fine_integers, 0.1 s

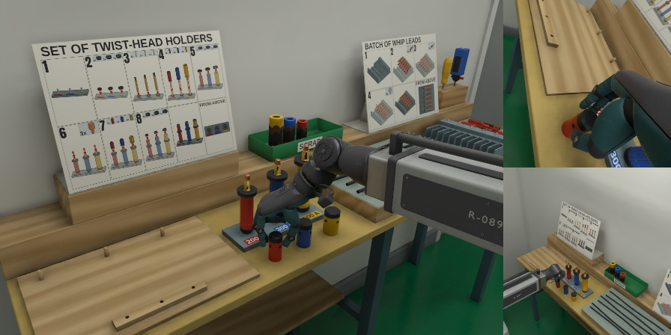R 630 19 50, 0 -1 -100, 80 60 0, 30, tips 15 24 122, 24 72 123, 7 66 123, -9 32 78, -18 32 70. Base. Camera 146 581 572, 64 -64 -43, -71 -71 1
63030,1889,5005,13994,28090,-84,3015,1520,2388,12194,2356,7206,12332,650,6599,12324,-876,3151,7827,-1813,3203,7009,0,0,0

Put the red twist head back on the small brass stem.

63037,1891,4991,13997,28090,-82,2651,1514,2410,12140,2356,6406,12332,646,6619,12298,-918,3167,7786,-1794,3169,6958,0,-6,0
